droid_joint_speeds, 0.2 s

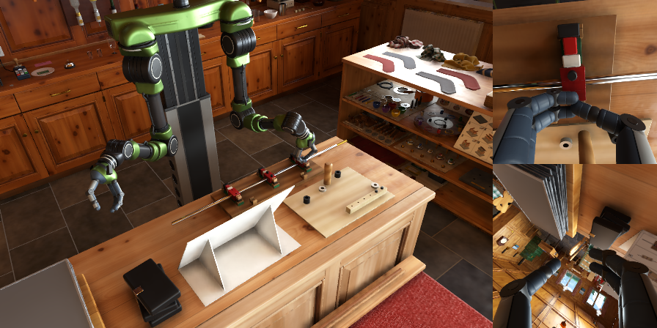R joints 50 -10 136 0 -38 -144, 431 -558 1146, 77 -32 -55, -9 80 -60, 41, tips 0 -30 145, 12 29 147, -12 29 147. L joints 7 -7 119 -39 -97 -117, 414 327 931, 1 1 -100, 17 99 1, 0, tips 0 4 125, 12 -5 127, -12 -4 130. Torso joints 690. Base. Camera 1503 -665 1967, -69 43 -58, 56 83 -6

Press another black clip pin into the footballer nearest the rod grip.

[0.00, 0.00, 0.00, 0.00, 0.00, 0.00, 0.67, 0.000, 0.000, 0.000, 0.000, 0.000, 0.000, 0.000, 0.000, 0.000, 0.00, 0.00, 0.00, 0.00, 0.00, 0.00, 1.00, 0.000, 0.000, 0.000, 0.000, 0.000, 0.000, 0.000, 0.000, 0.000, -0.001, 0.000, 0.000, 0.00]
